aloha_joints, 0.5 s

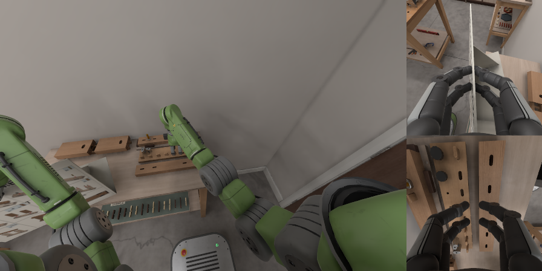R joints -27 21 58 25 135 129 -18, 567 55 971, 1 4 -100, -100 2 -1, 17, tips 19 -16 147, 18 16 146, -18 16 147, -18 -16 147. L joints 35 -10 86 61 80 144 -105, 357 582 1180, -14 67 -73, 98 21 1, 0, tips 19 3 145, 18 -9 145, -18 -9 145, -18 3 144. Torso joints 748. Base. Camera 112 -11 1592, 65 -12 -75, -17 -98 0
[0.605, -0.171, 1.509, 1.065, 1.403, 2.516, -1.827, 0.00, 0.019, 0.003, 0.145, 0.018, -0.009, 0.145, -0.018, -0.009, 0.145, -0.018, 0.003, 0.144, -0.466, 0.371, 1.015, 0.441, 2.359, 2.252, -0.317, 0.13, 0.019, -0.016, 0.147, 0.018, 0.016, 0.146, -0.018, 0.016, 0.147, -0.018, -0.016, 0.147, 0.748, 0.000, 0.000, 0.000]

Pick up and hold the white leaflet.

[0.864, -0.114, 1.513, 0.915, 1.229, 2.619, -1.729, 0.00, 0.019, -0.023, 0.127, 0.018, 0.026, 0.121, -0.018, 0.027, 0.120, -0.018, -0.030, 0.119, -0.464, 0.370, 1.015, 0.441, 2.359, 2.251, -0.318, 0.13, 0.019, -0.016, 0.147, 0.018, 0.016, 0.146, -0.018, 0.017, 0.146, -0.018, -0.016, 0.147, 0.747, 0.000, 0.000, 0.000]
